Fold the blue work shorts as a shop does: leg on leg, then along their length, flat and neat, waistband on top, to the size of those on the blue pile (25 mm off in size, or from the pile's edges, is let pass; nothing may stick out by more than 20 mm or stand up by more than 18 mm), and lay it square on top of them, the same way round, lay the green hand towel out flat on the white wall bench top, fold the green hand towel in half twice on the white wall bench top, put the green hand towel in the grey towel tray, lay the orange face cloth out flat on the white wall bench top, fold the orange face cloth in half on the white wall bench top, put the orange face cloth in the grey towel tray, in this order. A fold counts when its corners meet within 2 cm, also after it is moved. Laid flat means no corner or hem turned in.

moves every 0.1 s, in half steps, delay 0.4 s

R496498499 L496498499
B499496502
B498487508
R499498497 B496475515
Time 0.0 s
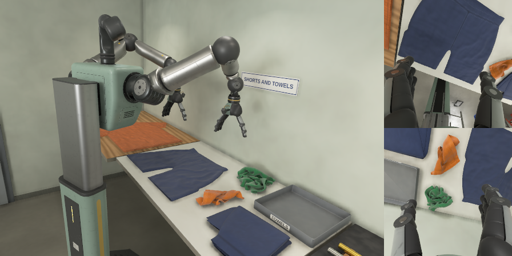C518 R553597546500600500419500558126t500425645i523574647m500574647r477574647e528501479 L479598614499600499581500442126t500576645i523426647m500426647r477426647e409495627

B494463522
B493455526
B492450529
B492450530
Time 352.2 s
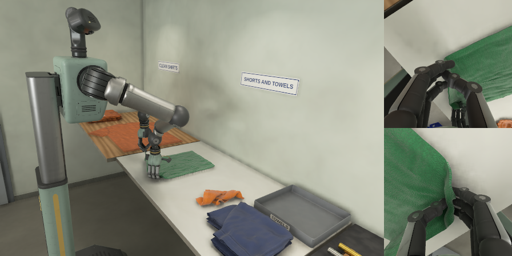C518 R455679574501600505479506402004t500493641i523510644m500514645r477509644e487573514 L433659627504600500600496507000t500497640i523504642m500485650r477503643e376562668

Rt500508497m500493499r500497500
Rt500510495i500497499m500492498r500496498
Rt500511495i500496499m500491498r500495498
R499504496t500512494r500495498
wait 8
R499500496 L501498498
R499498496 L502496501500498500500
R501494498500502500500 L502494501
R503486499500504500500t500512494m500490497r500496498 L502492501500496500500
R504480501500506500500i500497499 L505492504500494500500
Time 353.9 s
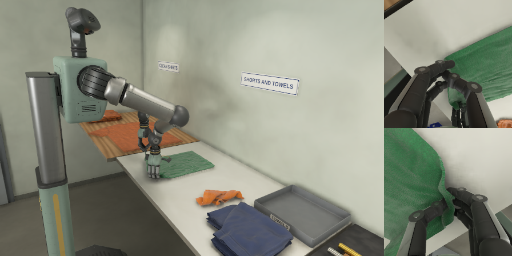C518 R455679574501600506479506402003t500493642i523507644m500514645r477506644e487572514 L432659627504600500600496507000t500497640i523504642m500485650r477503643e376562668

R506476502500506500500m500489497r500496499 L507490505500494500500e508484501
R509472505500508500500 L509488505501494498500e513478500
R511470506500510500500 L510488508501492498500e513480500
R512470507500512500500t500511495i500498499 L512486509500490500500
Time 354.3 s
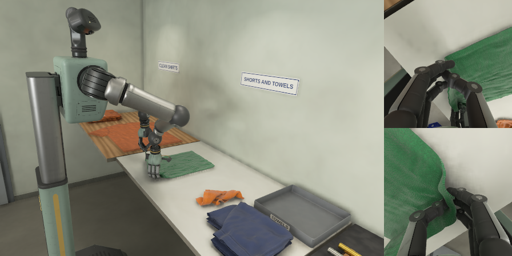C518 R456677574501600505477505403003t500495642i523506644m500515646r477505644e487572513 L433658627504600500600496509000t500497640i523504642m500485650r477503643e376562669

R516470508500512500500m500488496 L513484511500488500500
R518472509500514500500i500497499r500497499 L514484509500488500500
R521474512500516500500t500511494 L514482509500488500500e513480498
R523474513500516500500m500487496 L516482510500488500500e515474499
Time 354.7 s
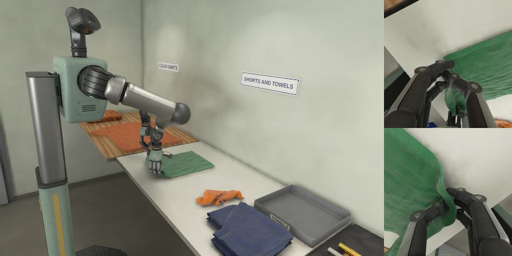C518 R458672575502600505472505404002t500495641i523505644m500515646r477504644e489569513 L435656629505600501599495514000t500497640i523504642m500485650r477503643e377558669

R524476515500516500500t500511494 L517482512501490498500e513478498
R524478515500516500500 L517484512501490498500
R526478516500516500500 L517482512500490500500
R526478516500516500500r500498499e503474514 L516482510500492500500
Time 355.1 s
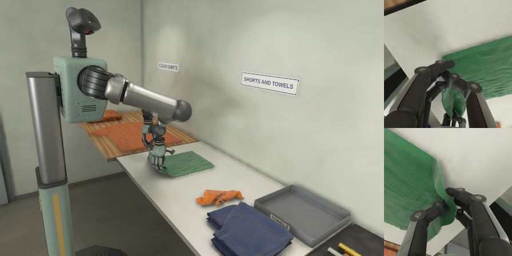C518 R462666578502600505461505408002t500496642i523504644m500515647r477503644e490566514 L438653632505600501597495523000t500497640i523504642m500485650r477503643e379555669

R528478517501516498500t500511494e504466518 L516484510500492500500i500501501
R527478518501516498500e502472518 L517484512500490500500
R526480516500514500500i500498499 L519482511500490500500i500501500m500520492
R527478514500514500500 L519482511502492501500t500492496e517482493
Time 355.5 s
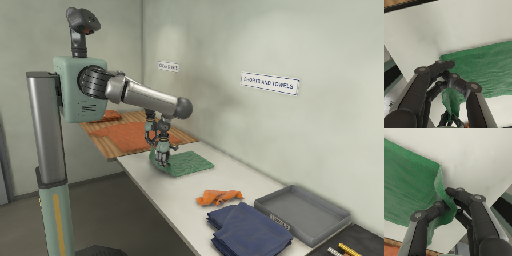C518 R469661582502600504449505414002t500496642i523504644m500516647r477502643e491561516 L443649635505600501595495531000t500497640i523504642m500485650r477503643e381551669

R525478513500516500500e499480515 L517482511502492501500r500501500e519470494
R524480515500516500500e500472519 L519482513500490500500e517476495
R526480516501516498500e500476517 L519484513500492500500e513488492
R526478516501516498500 L519484513500492500500
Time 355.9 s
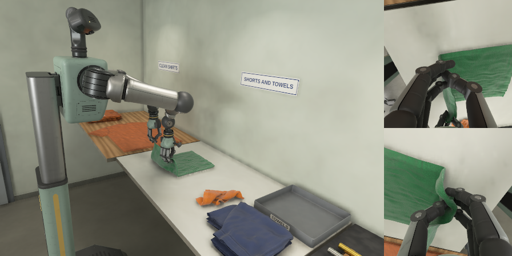C518 R474657586503600504441505420001t500496642i523504644m500516647r477502643e491557518 L447646637505600501593495537000t500497640i523504643m500485650r477503643e383550668

R526478516500516500500 L519482513501490498500i500501500
R526480516500516500500 L519482511501490498500
R524480515500514500500 L517482511500492500500e518482492
R522482514500514500500 L517484511500492500500m500521492e520478490
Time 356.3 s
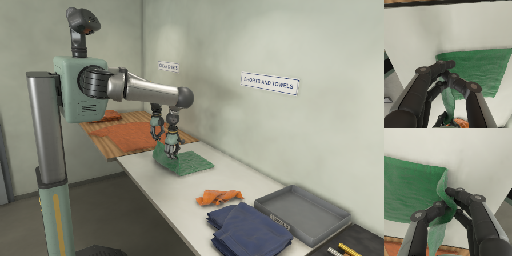C518 R480652589504600504432505427001t500497642i523503643m500516647r477502643e491552521 L451643640504600502590495543000t500496640i523505642m500485650r477504643e386545667

R521484512500512500500 L516486510500494500500e516482491
R516486510501510498500 L512488509500494500500t500492495e515492493
R514488509501510498500e496486511 L511488506m500521491e516494491
R512490507500508500500e495480513 L509490505500496500500
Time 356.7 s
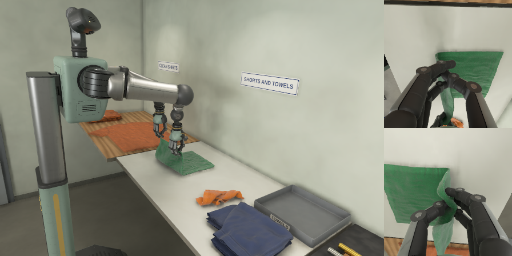C518 R487648594504600503423505437001t500497641i523503643m500516647r477502643e490550524 L456639644504600502586495550000t500496640i523506642m500485650r477504643e389541666

R509492503500506500500e496484511 L505494504500496500500
R506494502e496492505 L504496501
Re497498503 L502496501
R500498500 L501496498
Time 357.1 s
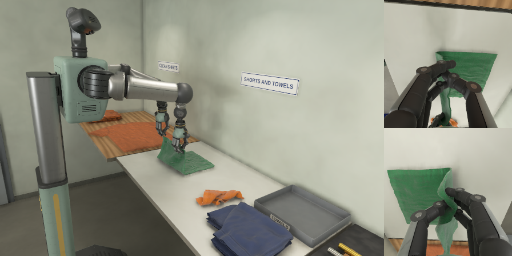C518 R491646596504600503418505443001t500497641i523503643m500516647r477502643e490548526 L459637646504600502585495553000t500496640i523506642m500486650r477504643e390539665

hold
hold
L498498499
hold
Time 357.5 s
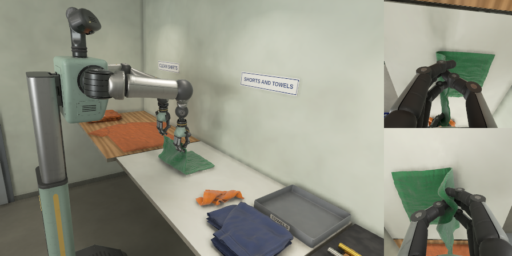C518 R492645597504600503417505445001t500497641i523503643m500516647r477501643e489545527 L460636647504600502584495555000t500496640i523506642m500486650r477504643e391539664

hold
R499498496
hold
hold
hold
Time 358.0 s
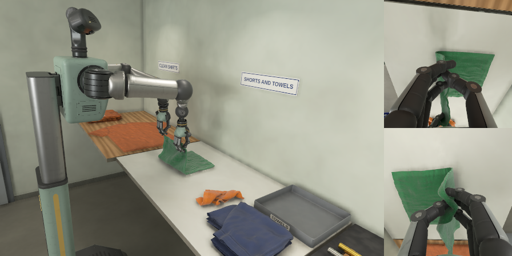C518 R492645597504600502417505445001t500497641i523503643m500516647r477501643e489545527 L460636647504600502584495554000t500496640i523506642m500486650r477504643e391539664

hold
hold
hold
R497498497
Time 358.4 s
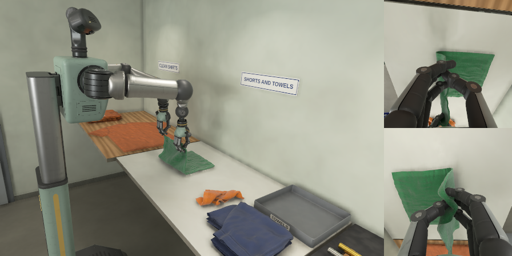C518 R493645597504600502417505445001t500497641i523503643m500516647r477501643e489545527 L460636647504600502584495554000t500496640i523506642m500486650r477504643e391539664

L497498497 B501500500
R495498496 L493498495 B502500500
R493498495 L491498495 B503500500
R492500493 L491498495 B504499500
R488498491 L489498494 B506499500
R486498491502502501500 L488498491 B507499500
R486498491 L484500490 B507499500
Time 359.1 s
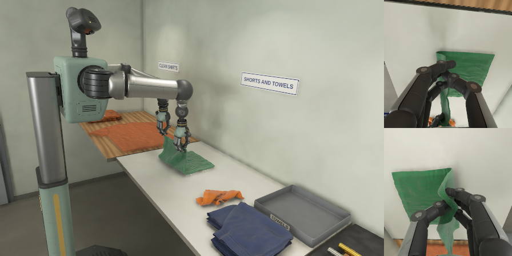C518 R492644597504600503417505445001t500497641i523503643m500516647r477501643e490545527 L460636647504600502584495554000t500496640i523506642m500486650r477504643e391539665

R484500490500500500500 L483500489 B508499500
R481498489 L481498489 B509499500
R479498488 L479498488 B511499500
R479498488 L479498488 B511499500
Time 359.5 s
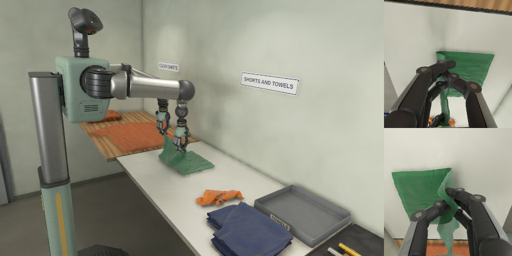C518 R492644597504600503416505445001t500497641i523503643m500516647r477501643e493546527 L460636647504600502584495554000t500496640i523506642m500486650r477504643e392539667

R479500488 L479498486 B512499500
R476500485 L475498487 B513499500
R474498484 L473498486 B514498500
R473498486 L472498483 B514498500
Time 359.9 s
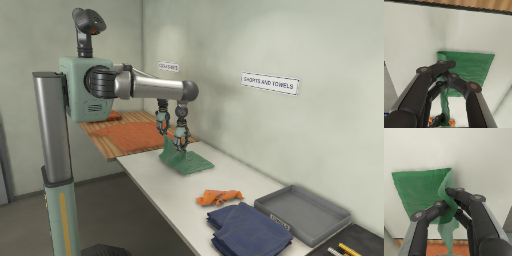C518 R492644597504600503416505445001t500497641i523503643m500516647r477501643e498546527 L460636647504600503584495554000t500496640i523506642m500486650r477504643e394539671

R471498485 L473498482 B514498500
R470498483 L472498483500498500500 B515498500
R470498483 L470500483 B516498500
R470500483 L470500483 B516498500
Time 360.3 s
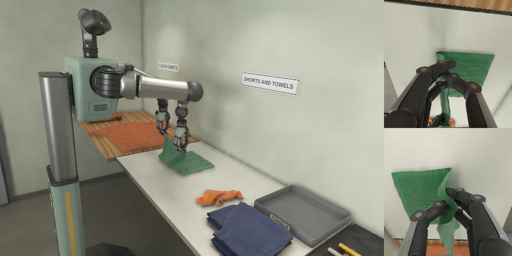C518 R492645597504600503416505445001t500497641i523503643m500516647r477501643e502547528 L460636647504600503584495554000t500496640i523506642m500486650r477504643e395539674

R470500483 L470498483 B516498500
R470498483 L468498482 B517498500
R468498482 L468498484 B517499500
R468498482 L466498481 B517499500
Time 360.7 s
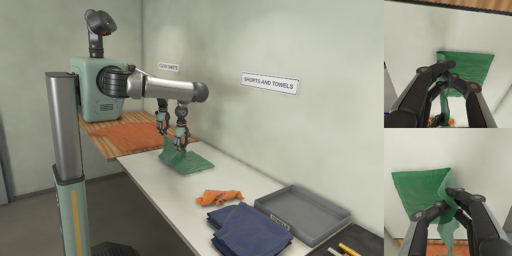C518 R492644597504600503416505445001t500497641i523503643m500516647r477501643e509547529 L460636646504600503583495555000t500496640i523506642m500486650r477504643e397540679

R469498485 L468498482 B516498500
R468498484e499498504 L468498482 B517498500
R468498482 L469498480 B517498500
R470498483 L470498483 B517498500
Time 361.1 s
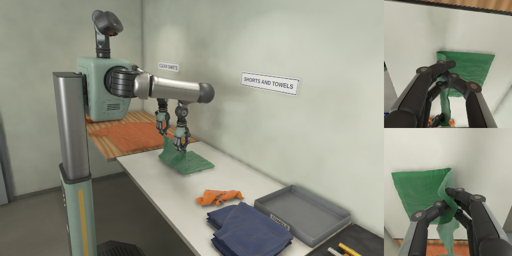C518 R492645596504600503416505445001t500497641i523503643m500516647r477501643e517549533 L460636647504600503583495555000t500496640i523506642m500486650r477504643e401540685

R472500483 L471500485 B515498500
R470498483 L470498483e490496505 B515498500
R470498483 L470498483 B515498500
R472498483 L472498483 B515498500
